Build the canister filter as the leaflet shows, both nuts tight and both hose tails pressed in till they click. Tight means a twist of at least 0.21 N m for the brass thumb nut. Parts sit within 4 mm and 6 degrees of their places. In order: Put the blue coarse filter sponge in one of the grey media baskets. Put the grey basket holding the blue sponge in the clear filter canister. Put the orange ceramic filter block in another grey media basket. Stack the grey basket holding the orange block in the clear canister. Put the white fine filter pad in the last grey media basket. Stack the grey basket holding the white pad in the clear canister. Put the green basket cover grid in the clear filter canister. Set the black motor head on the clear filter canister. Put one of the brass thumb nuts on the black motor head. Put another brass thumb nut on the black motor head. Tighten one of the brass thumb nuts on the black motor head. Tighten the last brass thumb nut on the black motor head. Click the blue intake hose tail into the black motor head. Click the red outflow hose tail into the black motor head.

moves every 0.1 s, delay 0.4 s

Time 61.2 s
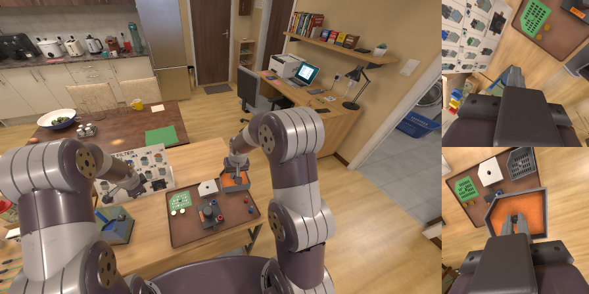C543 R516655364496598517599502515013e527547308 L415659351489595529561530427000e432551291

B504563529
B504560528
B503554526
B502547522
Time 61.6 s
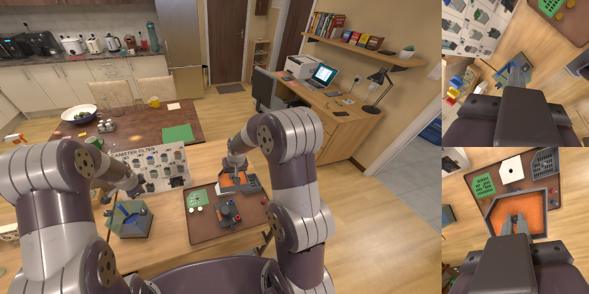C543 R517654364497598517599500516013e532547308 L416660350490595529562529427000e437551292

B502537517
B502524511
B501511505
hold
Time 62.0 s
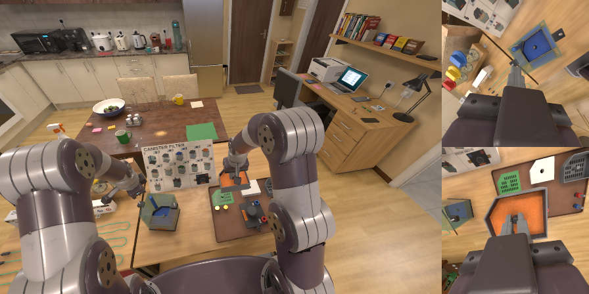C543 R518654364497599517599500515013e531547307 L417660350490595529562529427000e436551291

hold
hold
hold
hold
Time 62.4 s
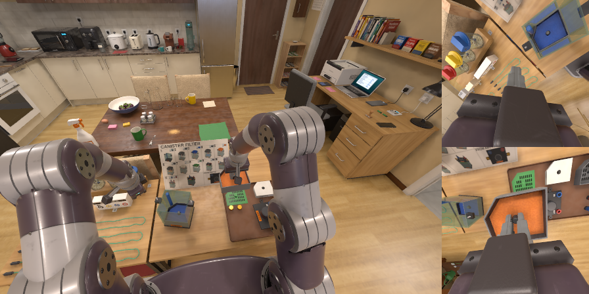C543 R519654364497598517599500515013e535547308 L418660351490595529562529427000e440551292

hold
hold
hold
hold
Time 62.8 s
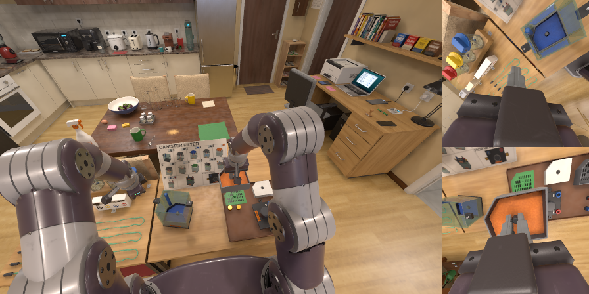C543 R517654364497598517599501515013e532547308 L416659351490595529562529427000e437551292

hold
R494501496500498499500 L492500495500498500500
R487503492499496497500 L483500490500494500500
R476508486499493493500 L469502481500489500500
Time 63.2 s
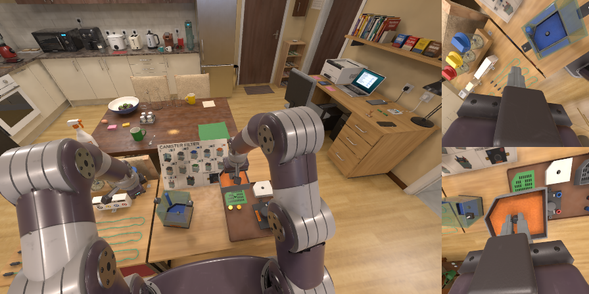C543 R517654364497598517599501515013e533547308 L416660351490595529562529427000e437551292

R466512480499491491500 L458503475500486500500
R456515476499495494500 L456503475500486500500
R451517474500502498500 L461502478500488501500
R449518473501509502500 L473500484500491501500
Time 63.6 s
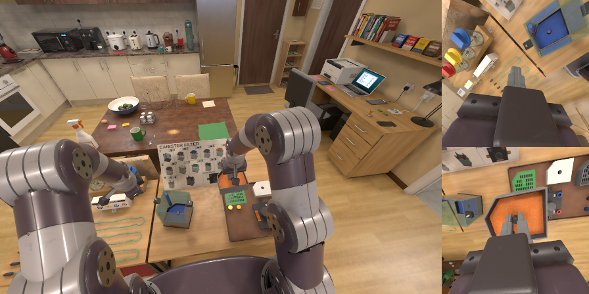C543 R513656362499599516598497519013e528548308 L411660348488595529566529431000e434551290

R450518473502513505500 L484499490500494501500
R452517474501515506500 L493499495
R455515476501515506500
R462513480500513506500
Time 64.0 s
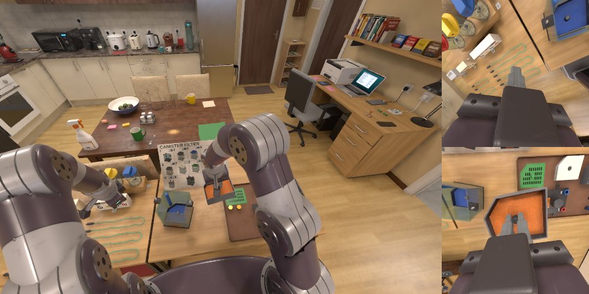C543 R498662354507599516597489524013e518552308 L396661340484595526577529443000e429552288

R470510484500511505500
R480506489500507503500
R489503493500504502500
R496500497
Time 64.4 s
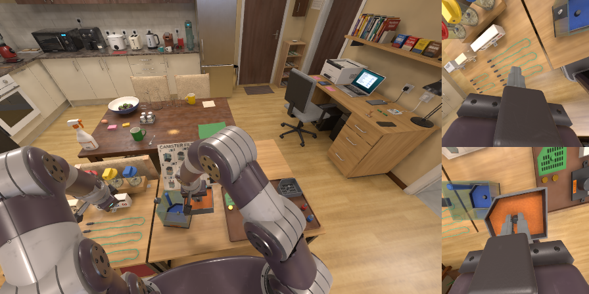C543 R474670343504598517600496501013e502559304 L392662337482595525580529447000e427552288

R500499498500501501500
hold
hold
hold
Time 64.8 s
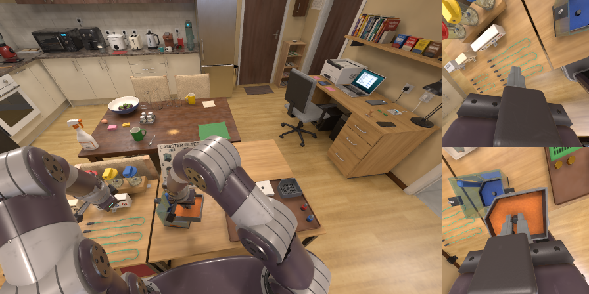C543 R467673340502599517600499492013e499561303 L392662337482595525580529447000e427552288

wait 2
R494498505
R485498511500501500500
R471499521
R460501528501502501500
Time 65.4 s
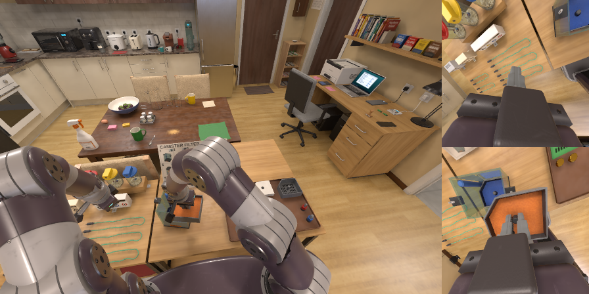C543 R466673339501599517600500491013e499561303 L392662337482595525580529447000e427552288

R459505528501502501500
R466510523
R481512513
R493511505
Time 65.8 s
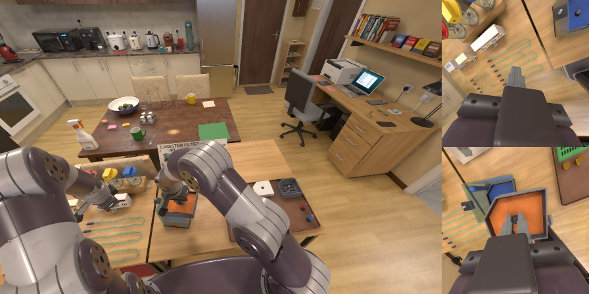C543 R455674348502599516599500489013e493569307 L391662337482595525580529447000e427552288

hold
R501501499
hold
hold
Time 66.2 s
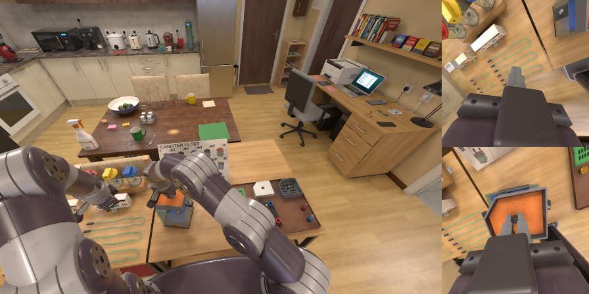C543 R445679355502599517599500489013e488580310 L392662337482595525580529447000e428552287

hold
hold
hold
hold
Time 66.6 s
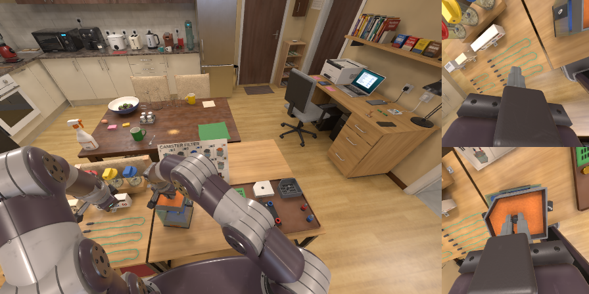C543 R445680355502599517599500489013e488580311 L392662337482595525580529447000e428552288

R502500498
R502502498500501501500
R502503499
R501504499
R501505499
R501505499
hold
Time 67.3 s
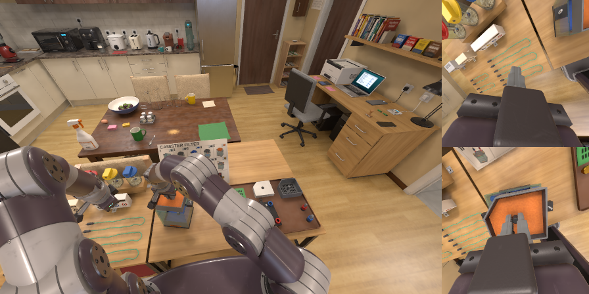C543 R445681355501599517599501488013e488581311 L392662337482595525580529447000e428552288

R501500499
hold
hold
R501504499
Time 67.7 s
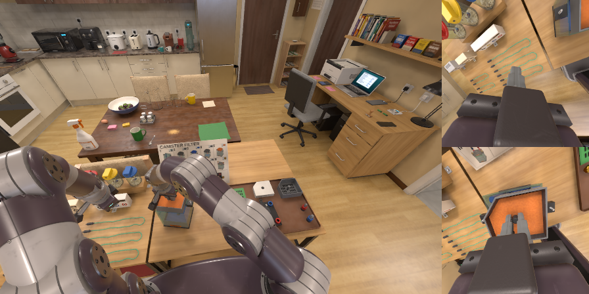C543 R445683355501599517599501488013e487582311 L392662337482595525580529447000e428552288

R501512499
R501524499
R501532499
R502537499
R501537499
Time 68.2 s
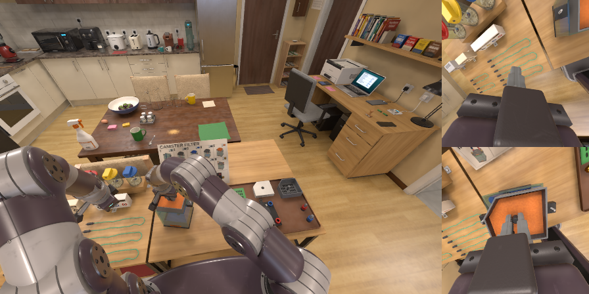C543 R445685355501599517599501488013e486584312 L392662337482595525580529447000e427552288

R501534499
R501529499
R502518499
R502509499
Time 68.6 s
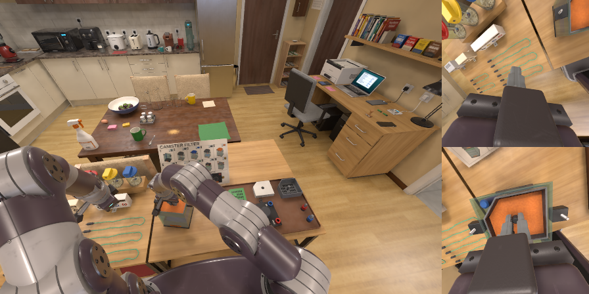C543 R445699355501599517599501488013e484596314 L392662337482595525580529447000e428552288

R501503500
R501502499
hold
R501499499
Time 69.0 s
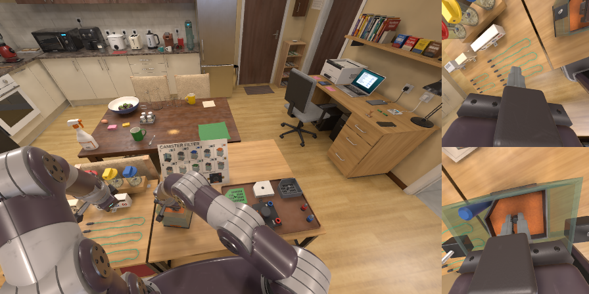C543 R446710354501599517599501488013e483603315 L392662337482595525580529447000e428552287

hold
hold
R501499499500500500517
hold
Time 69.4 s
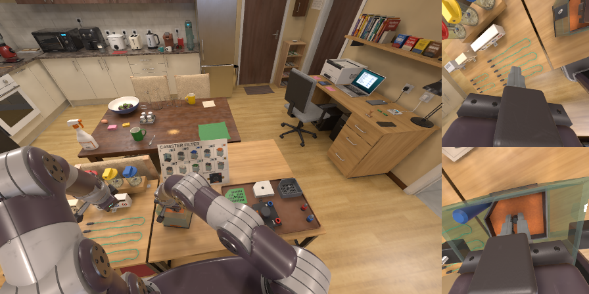C543 R445712355501599517599501488013e483604315 L392662337482595525580529447000e428552288

hold
hold
hold
hold
R501490499
